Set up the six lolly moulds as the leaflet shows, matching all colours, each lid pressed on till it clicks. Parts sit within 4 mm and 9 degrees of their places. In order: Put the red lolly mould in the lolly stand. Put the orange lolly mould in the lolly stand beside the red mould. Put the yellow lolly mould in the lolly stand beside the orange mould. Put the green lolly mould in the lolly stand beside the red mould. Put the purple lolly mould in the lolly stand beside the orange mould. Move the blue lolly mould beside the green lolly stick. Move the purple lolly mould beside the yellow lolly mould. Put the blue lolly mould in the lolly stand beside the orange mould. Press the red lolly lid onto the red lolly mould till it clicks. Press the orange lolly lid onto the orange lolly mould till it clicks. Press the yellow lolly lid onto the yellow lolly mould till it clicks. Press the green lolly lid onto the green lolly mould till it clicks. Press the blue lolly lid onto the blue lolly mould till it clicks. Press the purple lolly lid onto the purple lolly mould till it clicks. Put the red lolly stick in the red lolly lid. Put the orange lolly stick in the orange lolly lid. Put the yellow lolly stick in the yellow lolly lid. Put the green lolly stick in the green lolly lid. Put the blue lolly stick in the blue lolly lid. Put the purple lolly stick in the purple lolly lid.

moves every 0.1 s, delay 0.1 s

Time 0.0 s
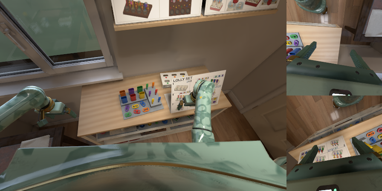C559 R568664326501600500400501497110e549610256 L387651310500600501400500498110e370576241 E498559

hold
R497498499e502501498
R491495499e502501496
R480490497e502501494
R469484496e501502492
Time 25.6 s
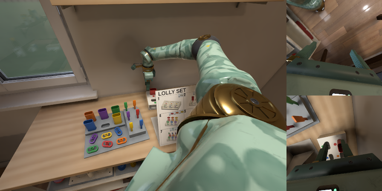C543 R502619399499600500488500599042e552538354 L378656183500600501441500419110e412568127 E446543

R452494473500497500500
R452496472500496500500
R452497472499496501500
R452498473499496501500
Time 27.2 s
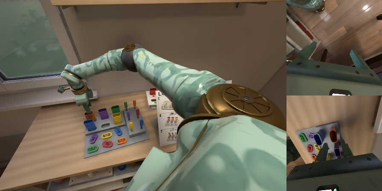C543 R421622355499600499471501596042e489543344 L378656183500600501441500419110e412568127 E446543

R497506499
hold
hold
hold
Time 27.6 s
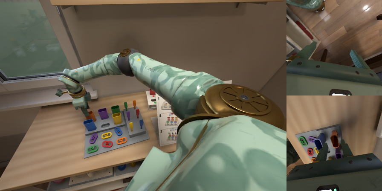C543 R419625353499600499471500596042e487545342 L378656183500600501441500419110e412568127 E446543

hold
R501503501
R501508501
R500514501
R500517501
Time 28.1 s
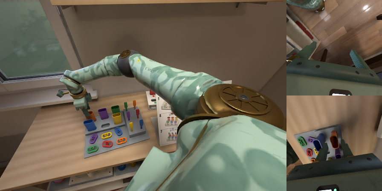C543 R419627354498600499471500596042e487546342 L378656183500600501441500419110e412568127 E446543

R500517501
R501514500501500500500
R500509499
R500506499
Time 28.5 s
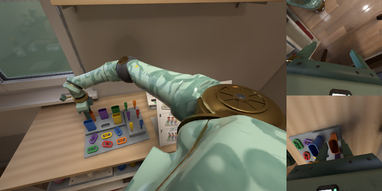C543 R419634354499600500471500596042e485551340 L378656183500600501441500419110e412568127 E446543

R500503500500500500500
hold
hold
R501499500500500500460
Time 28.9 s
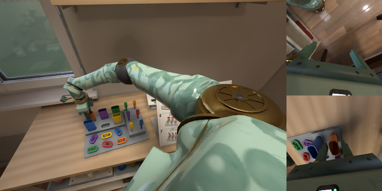C543 R419636354499600500471500596042e485552339 L378656183500600501441500419110e412568127 E446543

R501499500500500500460
R500499500500500500461
hold
hold
hold
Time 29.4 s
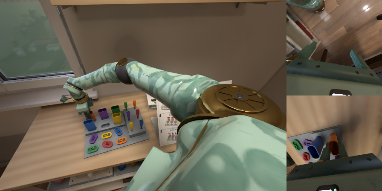C543 R419635354499600500471500596024e485552339 L378656183500600501441500419110e412568127 E446543

R501496500
R501491500
R501484500
R501477500
R501466501
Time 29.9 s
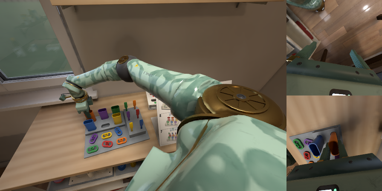C543 R419632354499600500471500596024e486549340 L378656183500600501441500419110e412568127 E446543

R502456501
R506450502
R511448504500501499500
R519452508
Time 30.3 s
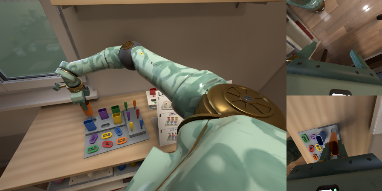C543 R420614355498600500471499596024e490538344 L378656183500600501441500419110e412568127 E446543

R527456513499502500500
R535464517499502500500e536474513 Le500501500
R542471520500502499500
R546479521500502499500
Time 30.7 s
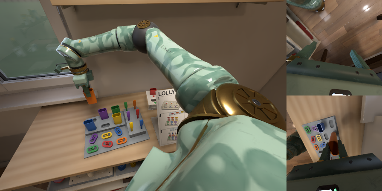C543 R431595360498600500473499596024e502526349 L378656183500600501441500419110e412568127 E446543

R547485522499502499500
R549490523499503499500
R549494523500503499500
R550497523500502499500
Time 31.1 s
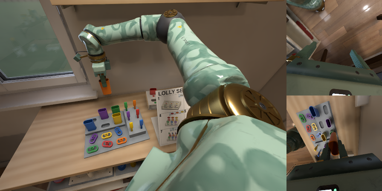C543 R451588369498600500476500597024e522521354 L378655183500600501441500419110e412568127 E446543

R550499524500503499500
R550501524500503499500
R550503523500503499500
R550505524
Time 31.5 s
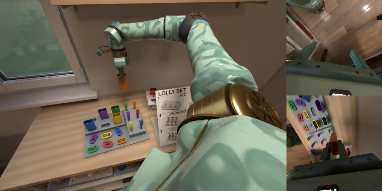C543 R472587379499600500480500598024e540523354 L378655183500600501441500419110e412568127 E446543

R550507524500502499500
R550509524500503499500
R549511523500503499500e531520494
R548512523500503500500
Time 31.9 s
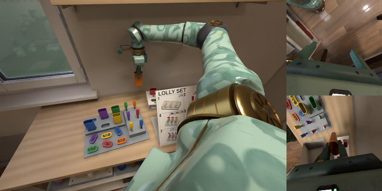C543 R493590389499600500483500599024e556529352 L378655183500600501441500419110e412568127 E446543

R549514523
R548516522500502499500
R546519522500502499500
R544523521500502499500
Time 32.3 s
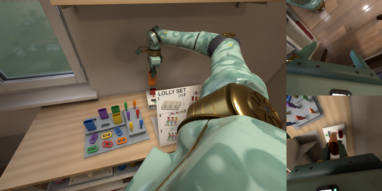C543 R514596399499600500487500599024e566536348 L378656183500600501441500419110e412568127 E446543

R541527520
R535533517
R527537513
R515532507
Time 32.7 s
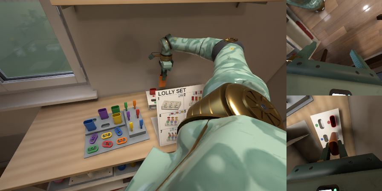C543 R532608407499600499489501599024e569539347 L378656183500600501441500419110e412568127 E446543

R506525502
R501517500
R500510500
R500504500
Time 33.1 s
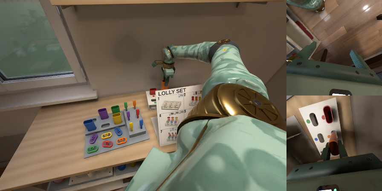C543 R536620409500600500489500599024e567541348 L378656183500600501441500419110e412568127 E446543

hold
hold
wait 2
R500503500
R501506499
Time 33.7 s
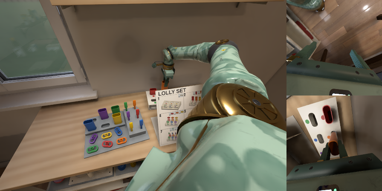C543 R536621409500600500489500599024e567541348 L378656183500600501441500419110e412568127 E446543

R501509499
R500512499500501501500
R500517500
R500521500
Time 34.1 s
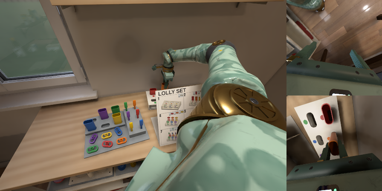C543 R536626409499600500490500599024e565541349 L378656183500600501441500419110e412568127 E446543

R500520500
R500517500e494509502
R500512500
R500507500
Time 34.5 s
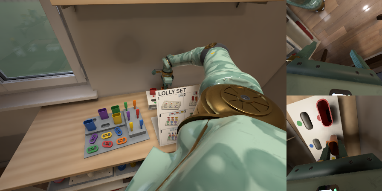C543 R536634409499600500490500599024e562544350 L378655183500600501441500419110e412568127 E446543

hold
R500500499
hold
hold
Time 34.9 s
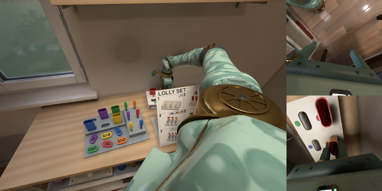C543 R536635409499600500490499599024e561545351 L378655183500600501441500419110e412568127 E446543

R500500500500500500518
hold
hold
hold
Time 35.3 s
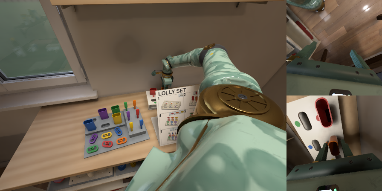C543 R536635409499600500490499599042e561545351 L378655183500600501441500419110e412568127 E446543

R501497499
R501493499
R500485500
R500475500
R493472494
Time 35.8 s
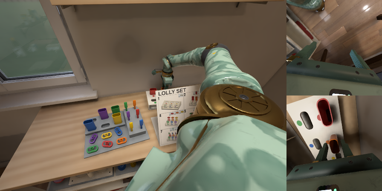C543 R536632409499600501490499599042e563544350 L378655183500600501441500419110e412568127 E446543

R480476484
R468481475500499500500
R461487470500498500500
R458491468500497499500
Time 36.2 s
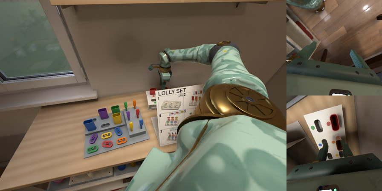C543 R528622403499600501489499599042e568542347 L378655183500600501441500419110e412568127 E446543

R457493467499497500500
R456494466499496500500
R457496466499495500500
R457497466500495500500
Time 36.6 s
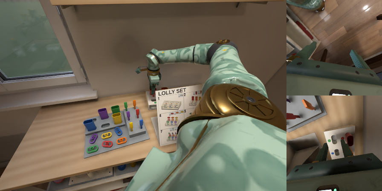C543 R509618389499600501484499599042e566541349 L378655183500600501441500419110e412568127 E446543

R457497467500496501500e475494510
R457498466499496501500
R456499466499495501500
R457501467500495500500
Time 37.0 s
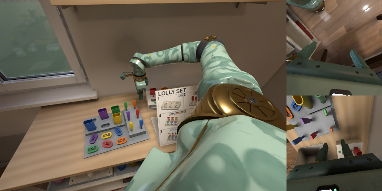C543 R490618374499600500478499597042e555539353 L378656183500600501441500419110e412568127 E446543

R457502467500496500500
R458505467499497501500
R460508468499498501500
R466511474
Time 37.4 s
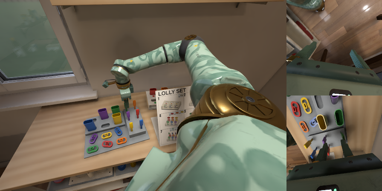C543 R471619360499600500472500596042e539539356 L378656183500600501441500419110e412568127 E446543

R476513482500499501500
R487513489
R494509496
R498505499
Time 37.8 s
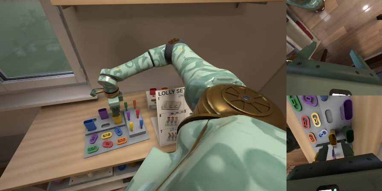C543 R460624351499600500470500596042e527542356 L378656183500600501441500419110e412568127 E446543

R500502500
hold
hold
R501506499
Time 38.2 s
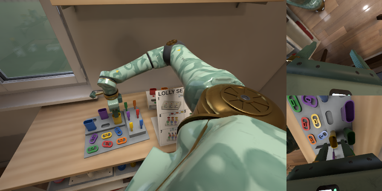C543 R459626351499600499470500595042e527543356 L378656183500600501441500419110e412568127 E446543

R501512497500501500500
R500518498
R500520499
R500515499
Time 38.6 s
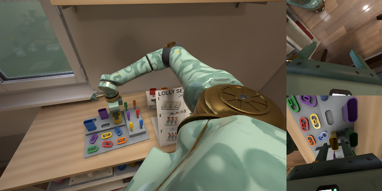C543 R459631350499600499471500596042e525546356 L378656183500600501441500419110e412568127 E446543

R500509500
R500504500
hold
hold
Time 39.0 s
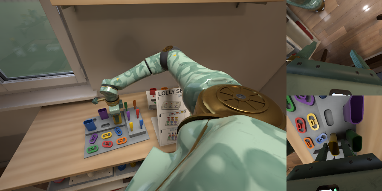C543 R459636350499600499471500596042e524548356 L378656183500600501441500419110e412568127 E446543

R501500500500500500460
R501500500500500500460
R500499500500500500460
R500499500500500500490
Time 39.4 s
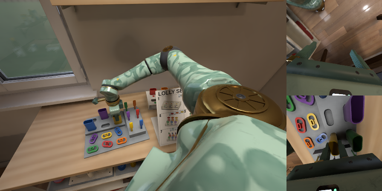C543 R459636350499600499471500596024e524548356 L378656183500600501441500419110e412568127 E446543

R500499500500500500490
R501500500500500500490
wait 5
R500496500
R500491500
R500484500e501490501
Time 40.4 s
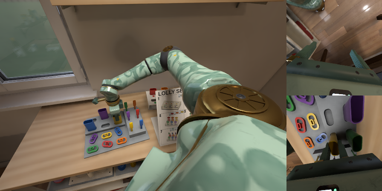C543 R460635350499600499471500596024e525548356 L378656183500600501441500419110e412568127 E446543

R500477500e503485502
R501465500
R502454501
R506447503
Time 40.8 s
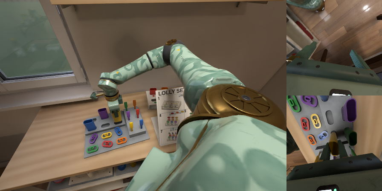C543 R460624350498600500471500596024e527541356 L378655183500600501441500419110e412568126 E446543

R511447505500501499500
R519450511
R527455517500502499500
R535465522500503499500
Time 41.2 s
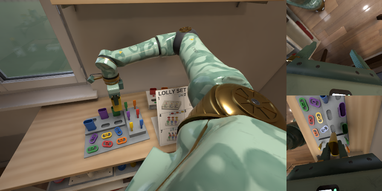C543 R464602353498600500472499596024e536532356 L378655183500600501441500419110e412568127 E446543

R542474526500503499500
R546483529500503499500
R548490530500503499500
R548496531500503499500
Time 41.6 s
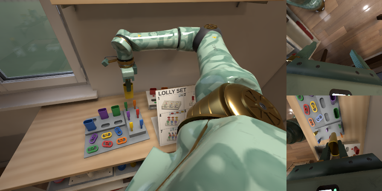C543 R481590364498600500476500597024e553531353 L378655183500600501441500419110e412568127 E446543

R548500530500503499500
R549502531500503499500
R549505531500503499500
R548508530500503499500
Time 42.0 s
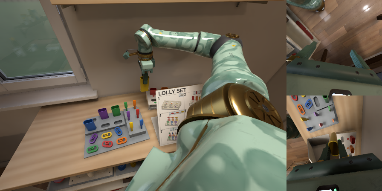C543 R502590377498600500480500598024e568537347 L378655183500600501441500419110e412568127 E446543

R547510530501503500500
R547511530501503500500
R548514530500503499500
R547516530500503499500
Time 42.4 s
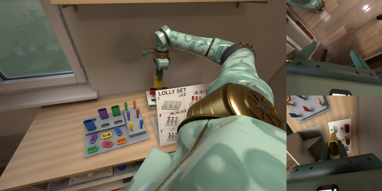C543 R522594389498600500484500599024e577542342 L378655183500600501441500419110e412568127 E446543

R546518530501503499500
R545521529
R543523527501502500500
R539529525
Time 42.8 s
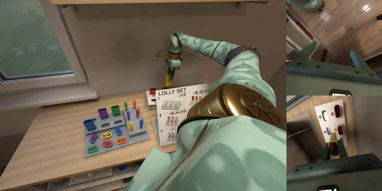C543 R541602402498600500488500599024e580543340 L378655183500600501441500419110e412568127 E446543

R534533521
R522531514
R511526507
R504518503
